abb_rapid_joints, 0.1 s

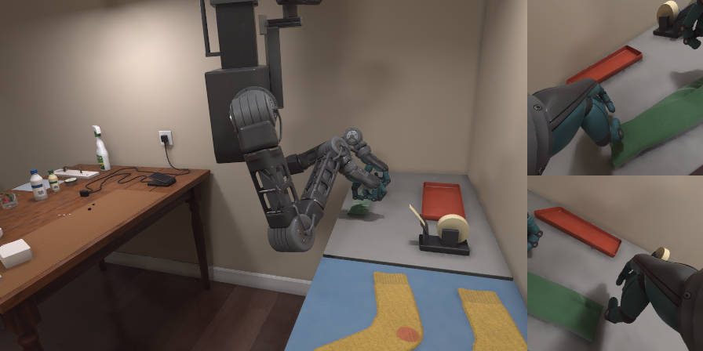R joints 11 14 -53 125 -19 -104 74, 392 -27 61, 7 13 -99, 91 -40 1, 16, tips 17 25 107, 17 69 108, 6 43 74, -10 40 66. L joints 1 10 -5 117 -151 83 169, 468 162 33, -9 -14 -99, -89 46 2, 6, tips 17 -32 106, 18 -62 107, 7 -44 74, -10 -40 66. Torso joints 404. Base. Camera 96 -1161 561, -4 95 -32, 100 2 -8
T_ROB_R: MoveAbsJ [10.7,14.2,-53.2,125.2,-18.8,-103.7,74.4], vmax, fine, tool0;
T_ROB_R: g_MoveTo 16.3;
T_ROB_R: Set_thumb [17.3,24.9,106.6];
T_ROB_R: Set_index [17.4,69.0,107.8];
T_ROB_R: Set_middle [6.4,43.4,74.1];
T_ROB_R: Set_ring [-10.0,40.3,65.9];
T_ROB_L: MoveAbsJ [0.7,10.1,-5.2,116.6,-151.0,82.9,169.4], vmax, fine, tool0;
T_ROB_L: g_MoveTo 5.7;
T_ROB_L: Set_thumb [17.3,-32.1,106.1];
T_ROB_L: Set_index [17.9,-62.2,107.3];
T_ROB_L: Set_middle [6.7,-43.5,73.7];
T_ROB_L: Set_ring [-9.8,-40.2,66.1];
Set_torso [404.1];
Set_base [0.0,0.0,0.0];

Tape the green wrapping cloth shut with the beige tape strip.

T_ROB_R: MoveAbsJ [12.7,19.1,-54.2,129.8,-22.7,-105.0,72.0], vmax, fine, tool0;
T_ROB_R: g_MoveTo 16.7;
T_ROB_R: Set_thumb [16.8,24.2,106.8];
T_ROB_R: Set_index [16.7,69.4,107.7];
T_ROB_R: Set_middle [5.7,43.4,74.4];
T_ROB_R: Set_ring [-10.0,40.3,65.4];
T_ROB_L: MoveAbsJ [1.5,12.4,-4.4,115.3,-142.0,84.9,163.4], vmax, fine, tool0;
T_ROB_L: g_MoveTo 4.1;
T_ROB_L: Set_thumb [17.2,-32.8,106.1];
T_ROB_L: Set_index [17.8,-60.4,107.2];
T_ROB_L: Set_middle [6.6,-43.6,73.8];
T_ROB_L: Set_ring [-9.8,-40.0,65.9];
Set_base [-0.1,-0.1,0.0];
